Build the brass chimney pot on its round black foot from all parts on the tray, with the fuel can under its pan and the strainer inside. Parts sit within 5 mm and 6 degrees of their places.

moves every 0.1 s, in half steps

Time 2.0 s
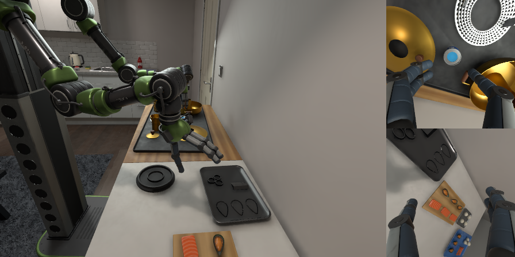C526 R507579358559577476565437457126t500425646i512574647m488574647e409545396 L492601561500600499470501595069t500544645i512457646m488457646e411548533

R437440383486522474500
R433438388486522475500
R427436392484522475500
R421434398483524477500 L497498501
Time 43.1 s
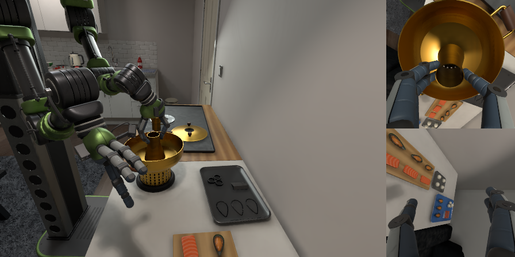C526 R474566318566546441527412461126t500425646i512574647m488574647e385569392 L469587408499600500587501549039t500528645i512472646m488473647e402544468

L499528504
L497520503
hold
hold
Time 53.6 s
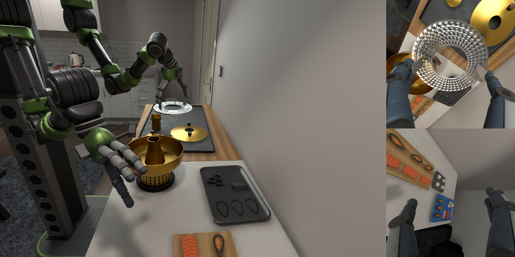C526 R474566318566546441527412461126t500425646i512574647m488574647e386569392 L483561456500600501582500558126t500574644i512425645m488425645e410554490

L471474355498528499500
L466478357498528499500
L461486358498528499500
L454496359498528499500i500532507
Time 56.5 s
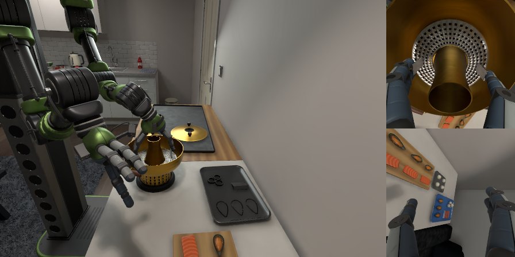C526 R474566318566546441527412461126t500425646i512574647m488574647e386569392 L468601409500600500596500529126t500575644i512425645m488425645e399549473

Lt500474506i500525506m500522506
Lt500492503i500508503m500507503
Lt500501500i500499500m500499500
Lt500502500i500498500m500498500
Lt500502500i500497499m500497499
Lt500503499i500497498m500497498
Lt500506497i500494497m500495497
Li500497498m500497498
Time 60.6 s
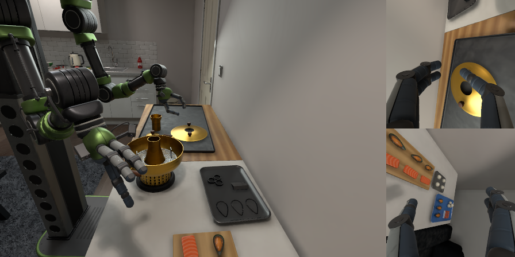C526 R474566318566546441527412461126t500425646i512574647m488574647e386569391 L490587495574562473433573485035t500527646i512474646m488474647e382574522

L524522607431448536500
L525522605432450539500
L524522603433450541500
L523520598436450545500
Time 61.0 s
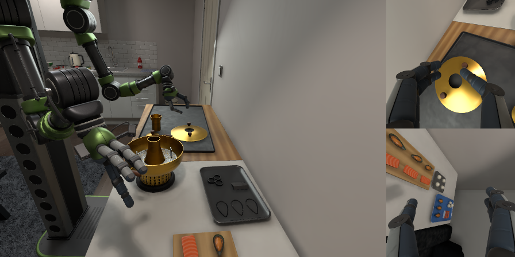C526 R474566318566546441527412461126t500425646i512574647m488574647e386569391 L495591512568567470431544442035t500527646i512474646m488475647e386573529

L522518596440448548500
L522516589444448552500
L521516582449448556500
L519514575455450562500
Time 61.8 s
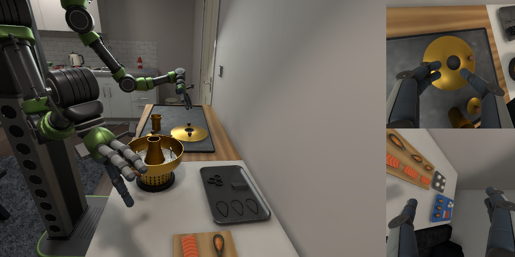C526 R474565318566546441527412461126t500425646i512574647m488574647e386569392 L501597535533586462474469409035t500527646i512474646m488475647e405564543

L514508548478458575500
L511506540483462568500
L507504533488470555500
L503500520493480536500
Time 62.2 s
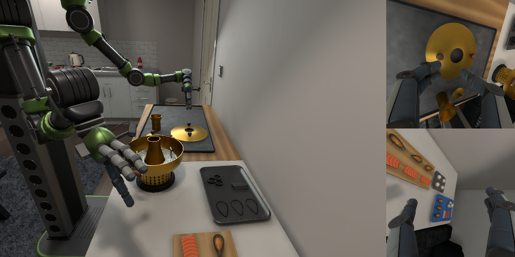C526 R474565318566546441527412461126t500425646i512574647m488574647e386569392 L502598541508590457506457410035t500527646i512474646m488475647e415555549

hold
L499498504
hold
hold
hold
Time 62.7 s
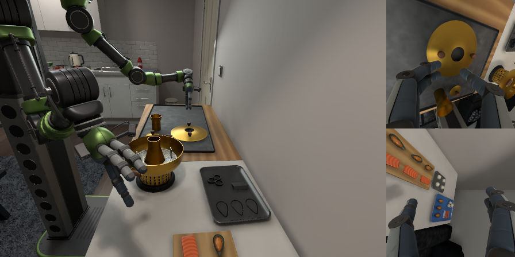C526 R474565318566546441527412461126t500425646i512574647m488574647e385569392 L503598542505590457511456411035t500527646i512474646m488475647e417553550

hold
hold
L498500499
hold
hold
L498500499
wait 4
R497508501e503508499 L498508499e504506501
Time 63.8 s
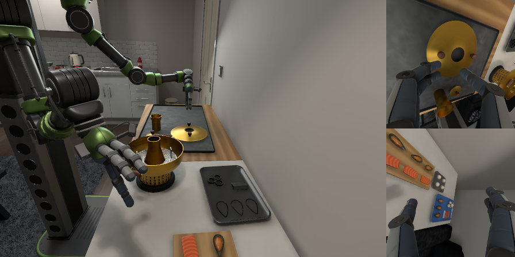C526 R474565318566546441527412461126t500425646i512574647m488574647e385569392 L503599542505590457511457411035t500527646i512474646m488475647e418553550

R497524501e503524499 L497524501e504522501
R497544501e500542500 L497542501e504538501
R498558499e499552502 L497558501e504548501
R498564499e499556502 L498564499e504552501
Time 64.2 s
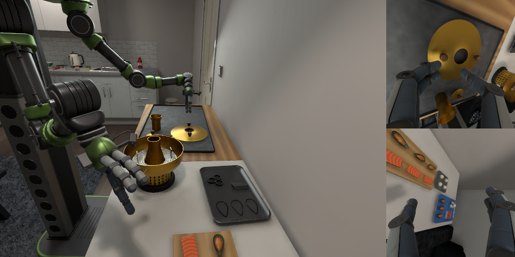C526 R474573318566546441527412461126t500425646i512574647m488574647e385575392 L503606542505590457511457411035t500527646i512474646m488475647e418558550

R498562499e499556502 L498562499e504552501
R497556501e500556500 L498556499e504552501
R497550501e503554499 L497552501e504552501
R497540501e506552496 L497542501e502554501
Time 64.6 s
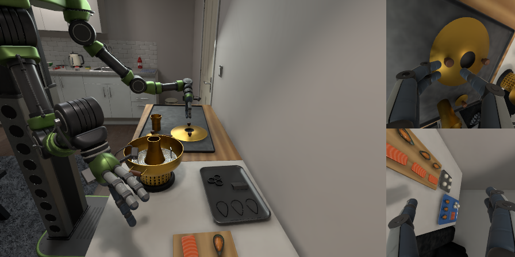C526 R474582318566546441527412461126t500425646i512574647m488574647e385584392 L503615542505590457511457411035t500527646i512474646m488475647e418567550

R498524499e507536494 Le502538501
hold
R498502499
hold
hold
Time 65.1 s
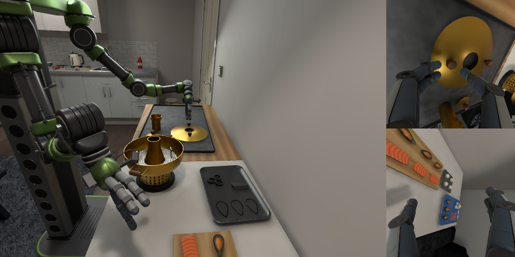C526 R474584318566546441527412461126t500425646i512574647m488574647e386588391 L503617542505590457510457411035t500527646i512474646m488475647e418572550

L497518490
L498536482
L498550476
L498550476
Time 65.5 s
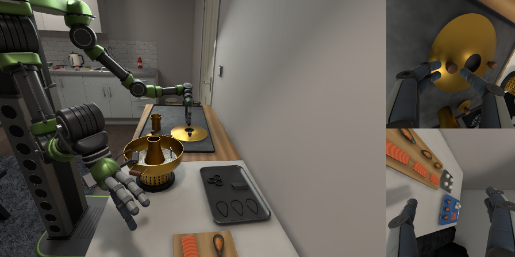C526 R474584318566546441527412461126t500425646i512574647m488574647e386588391 L503622540505590457511456411035t500527646i512474646m488475647e418572549

L498534482
L498518489
hold
Lt500495500i500504500m500504500
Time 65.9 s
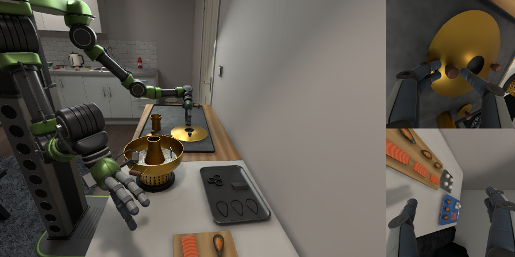C526 R474584318566546441527412461126t500425646i512574647m488574647e386588391 L503626538505590457511457410035t500527646i512475646m488475647e418572548

Lt500488500i500512500m500512500
L498502499t500488500m500512500
Lt500500499i500512500m500511500
Lt500491496i500503498m500503498
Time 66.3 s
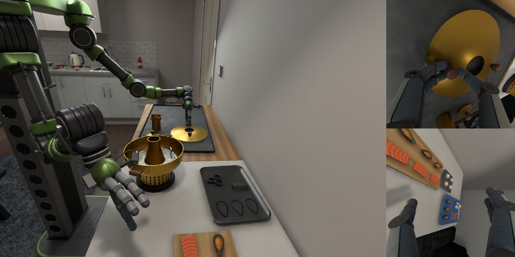C526 R474585318566546441527412461126t500425646i512574647m488574647e386588391 L503626538505590457510457410017t500521646i512486647m488487647e418572548

Lt500481491i500508495m500508495
Lt500472486i500513493m500513493
Lt500476488
Lt500476488i500517493m500516493
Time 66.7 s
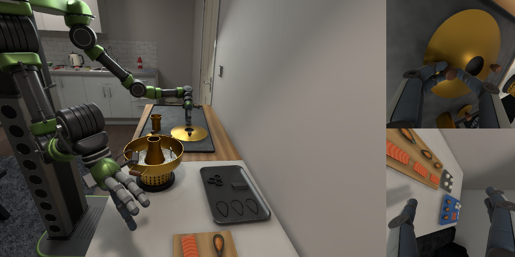C526 R474584318566546441527412461126t500425646i512574647m488574647e386588391 L503627538505590457511457410012t500516644i512486644m488487644e418572548

Lt500477489
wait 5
L498496499
hold
hold
L497474501
L497450501
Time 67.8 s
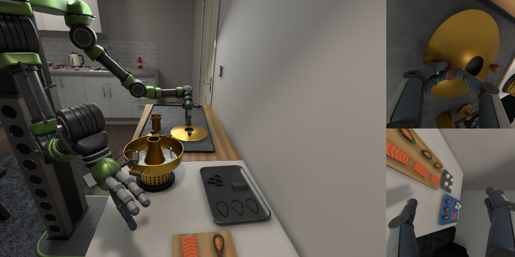C526 R474585318566546441527412461126t500425646i512574647m488574647e386588391 L503625538505590457511457410012t500516644i512486644m488487644e417572548

L497418501
L497394497
L492372486
L487364467
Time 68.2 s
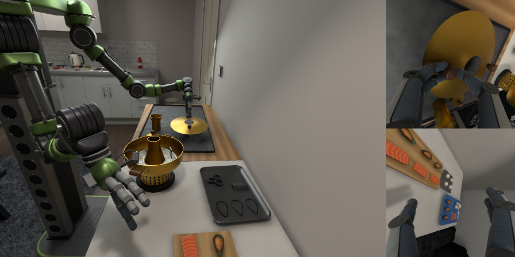C526 R474584318566546441527412461126t500425646i512574647m488574647e386588391 L503609537505591458511458410012t500516644i512486644m488488644e417573547

L475372440496498500500
L466388413
L459404391494498500500
L457416380
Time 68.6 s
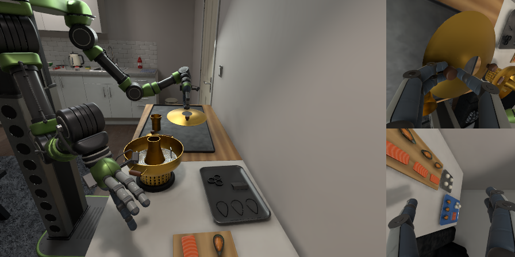C526 R474584318566546441527412461126t500425646i512574647m488574647e386588391 L499593526506590457512457410012t500516644i512486644m488488644e414576542

L454426372494498500500
L453434369494498500500
L451440367494498500500
L450446364492498499500
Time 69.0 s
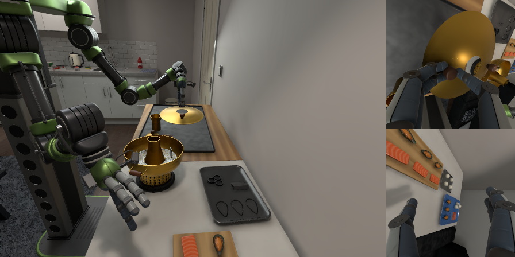C526 R474585318566546441527412461126t500425646i512574647m488574647e386588391 L492582505506590456513456411012t500516644i512486644m488488644e410580534

L450448364
L451452362494498500500
L451454362494496500500
L449456362494496500500
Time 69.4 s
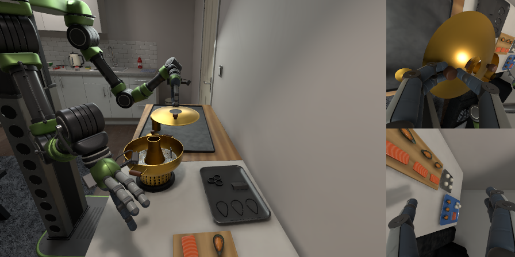C526 R474585318566546441527412461126t500425646i512574647m488574647e386588391 L485575482507589455514454412012t500516644i512486644m488488644e407583525

L449458362
L449460362493498497500
L449464362493498497500
L449468362
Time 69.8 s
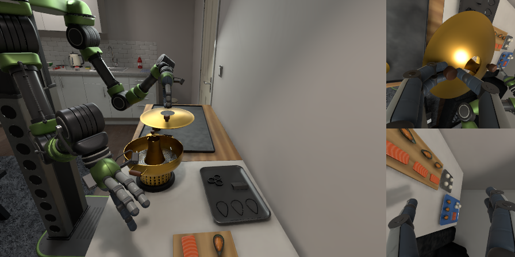C526 R474585318566546441527412461126t500425646i512574647m488574647e386588391 L476569457508588453515452414012t500516644i512486644m488488644e405584516

L449474362494498500500
L450482364494496500500
L454496376
L460510395494498498500
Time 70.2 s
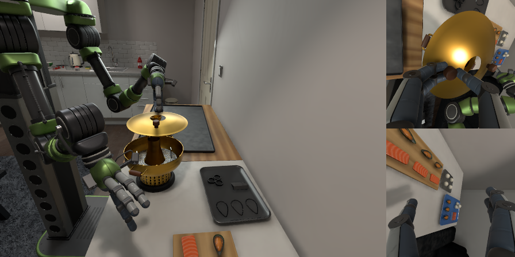C526 R474585318566546441527412461126t500425646i512574647m488574647e386588391 L469567435509587452516451414012t500516644i512486644m488488644e402583507

L470526427494498498500
L480536456
L490528481
hold
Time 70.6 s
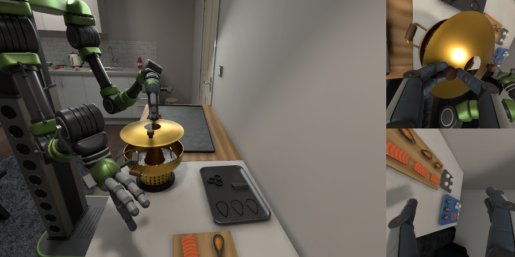C526 R474585318566546441527412461126t500425646i512574647m488574647e386588392 L466572427510587451517450415012t500516644i512486644m488488644e398585504

hold
hold
L497498503496500500500
hold
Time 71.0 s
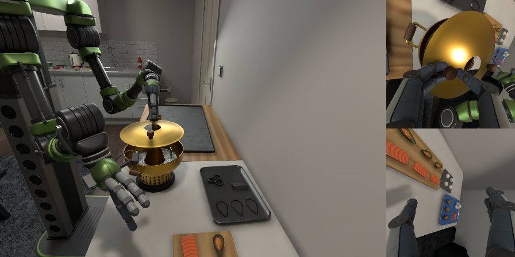C526 R474585318566546441527412461126t500425646i512574647m488574647e386588392 L466573427510586450517449415012t500516644i512486644m488488644e397585504

hold
hold
hold
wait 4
L497516503499500497500
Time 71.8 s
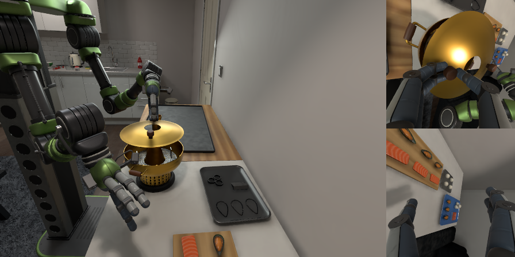C526 R474585318566546441527412461126t500425646i512574647m488574647e386588392 L466573427510586450517449416012t500516644i512486644m488488644e397585504

L499538502
L499560502
L499566502
L497560501
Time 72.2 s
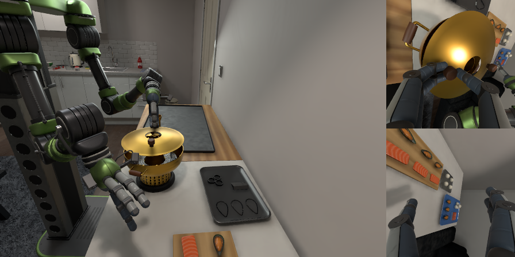C526 R474585318566546441527412461126t500425646i512574647m488574647e386588392 L466582427510586450516449415012t500516644i512486644m488488644e394587506

L497548503
L497528503
hold
hold
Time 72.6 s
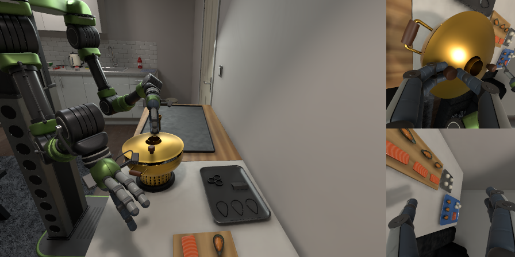C526 R474585318566546441527412461126t500425646i512574647m488574647e386588392 L466587427510586450516449415012t500516644i512486644m488488644e391589508

hold
hold
L499502502
L499508502
L499514502
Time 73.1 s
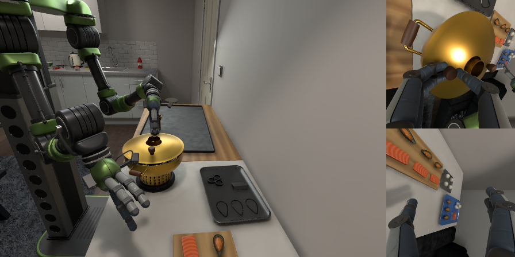C526 R474585318566546441527412461126t500425646i512574647m488574647e386588392 L466589427510586450516449415012t500516644i512486644m488488644e391589508

L499514502
L497510503
L497504503
hold
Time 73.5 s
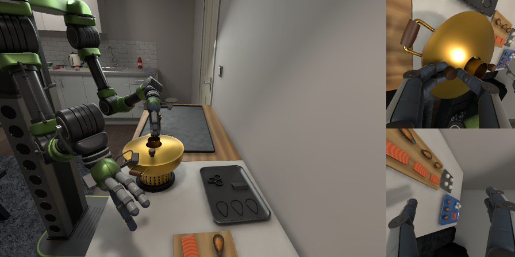C526 R474585318566546441527412461126t500425646i512574647m488574647e386588392 L466591427510586450516449415012t500516644i512486644m488488644e390589508

hold
Lt500476488m500514495
hold
L497500501500500500500t500487495i500508498m500507498
Lt500501500i500501500m500501500
Lt500501500i500499500m500499500
Lt500502500i500497500m500497500
Lt500503499i500495500m500496500
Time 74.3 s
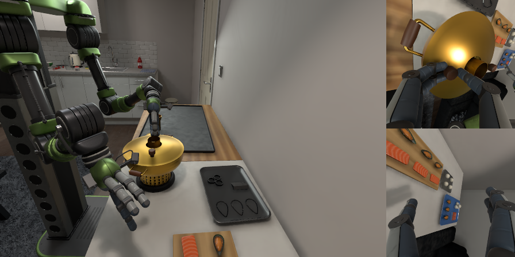C526 R474585318566546441527412461126t500425646i512574647m488574647e386588392 L466591427510586451517449415016t500519645i512485644m488487644e390589508

Lt500505500i500492501m500492501
Lt500505500i500490502m500489502
Lt500504501i500489503m500487503
Li500488504m500487504
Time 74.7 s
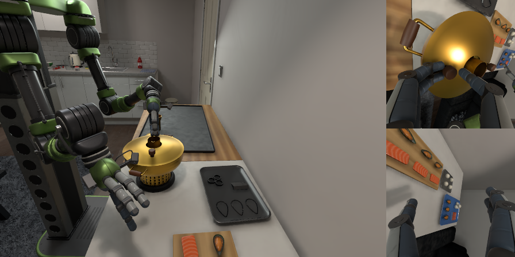C526 R474585318566546441527412461126t500425646i512574647m488574647e386588391 L466590427511586450516449415027t500525645i512479644m488480644e390589508

Li500489504m500488504
Li500489503m500488503
Li500489503m500488503
Li500489503
Li500489503m500489503
Lm500489503
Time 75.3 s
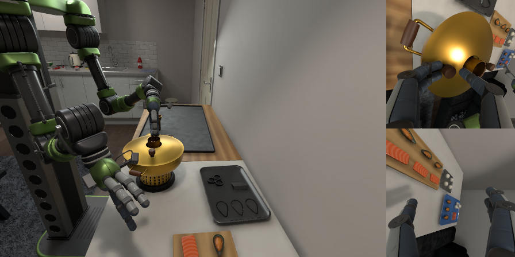C526 R474585318566546441527412461126t500425646i512574647m488574647e386588391 L466589427511586450516449415032t500525645i512476646m488476646e390589508

Li500489502
Li500489502
L497498507m500489502
L496474518
L493452531502498501500m500490502
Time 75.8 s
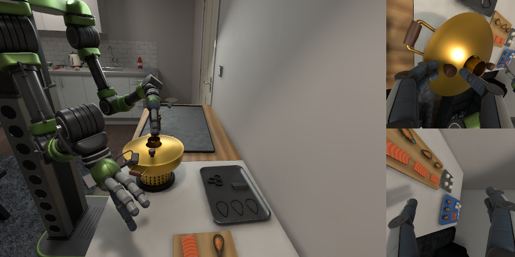C526 R474585318566546441527412461126t500425646i512574647m488574647e386588391 L466588428510586451517450415040t500525645i512467648m488468648e391589508

L490440543504494501500i500499500m500499500
L486448567508488501500t500510500i500497499m500497499
L481470597514482503500t500519500i500490498m500491498
L476490621518476504500t500525500i500482499m500482499
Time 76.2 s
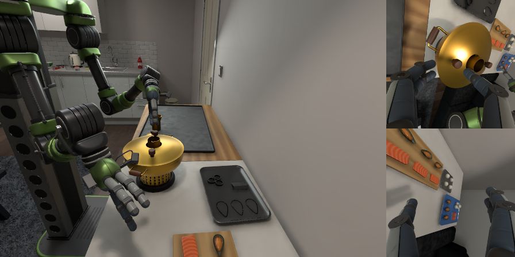C526 R474585318566546441527412461126t500425646i512574647m488574647e386588391 L464581439513589456523454414059t500537646i512461647m488462647e391589510

L475504636519472507500t500520500i500484499m500484499
L475510642521470508500
L474516646522468510500
L474518646522468510500
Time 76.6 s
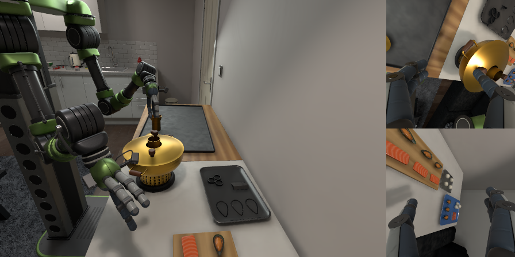C526 R474585318566546441527412461126t500425646i512574647m488574647e386588391 L461582462515593468539464415087t500553646i512448647m488449647e384592517

L474520646521468512500
L474520646521468512500
L474522646521468512500
L474524646520470514500
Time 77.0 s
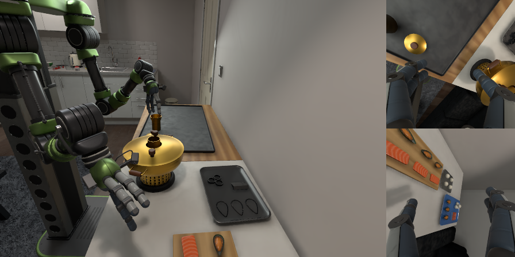C526 R474585318566546441527412461126t500425646i512574647m488574647e386588391 L457585482514597479553475419088t500553646i512448647m488449647e378594522

L474526646519470513500
L474530646518470515500
L474532646518468515500
L475538642517470517500
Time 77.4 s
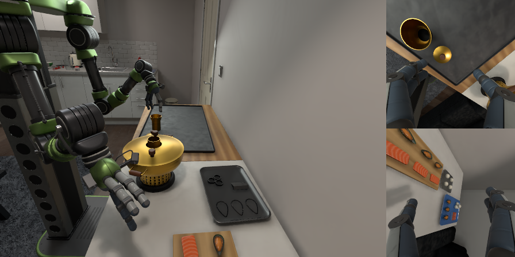C526 R474585318566546441527412461126t500425646i512574647m488574647e386588391 L453590505509599490568487428088t500553646i512448647m488449647e372595526

L478544639515470516500
L481550621513474516500
L483556592511480510500
L488548560508488507500
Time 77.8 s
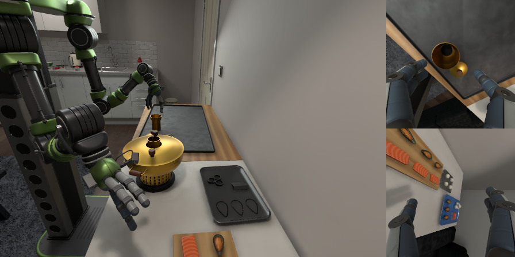C526 R474585318566546441527412461126t500425646i512574647m488574647e386588391 L450599526501600498579498439088t500553646i512448647m488449647e368596528

L493532531
hold
hold
hold
hold
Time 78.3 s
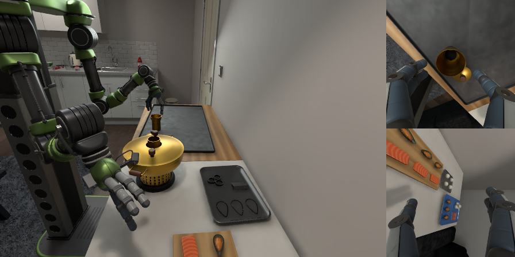C526 R474585318566546441527412461126t500425646i512574647m488574647e386588391 L450602529500600500580500440088t500553646i512448647m488449647e366596527

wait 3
L498500499
hold
hold
L499500502
hold
hold
L497522503t500499500i500502500m500502500
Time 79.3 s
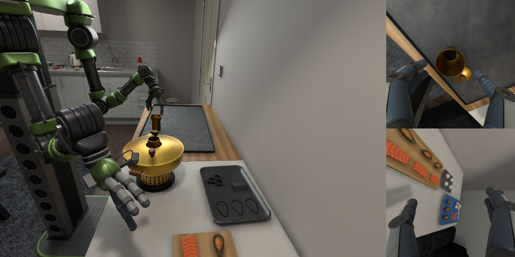C526 R474585318566546441527412461126t500425646i512574647m488574647e386588391 L450602529500600500580500440088t500553646i512448647m488449647e366596527

L497544503t500493500i500506500m500506500
L497558503t500498500i500502500m500502500
L497558501t500491500i500507500m500507500
L497542501t500501500i500499500m500499500
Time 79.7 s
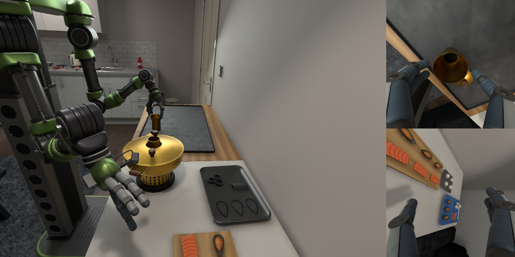C526 R474585318566546441527412461126t500425646i512574647m488574647e386588391 L450609529500600500580500440079t500549646i512452647m488452647e362596527

Lm500498500
hold
Lt500496500i500505500m500505500
Lt500489500i500512500m500512500
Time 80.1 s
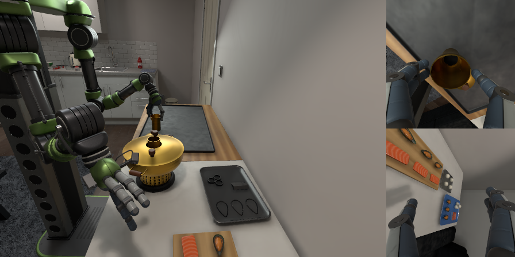C526 R474585318566546441527412461126t500425646i512574647m488574647e386588391 L450612529500600500580500440080t500549646i512452647m488452647e360596526

Lt500489500i500512500m500512500
Lt500498500i500502500m500502500
Lt500493499i500504500m500504500
Lt500486498i500509499m500509499
Lt500483498i500511499m500512499
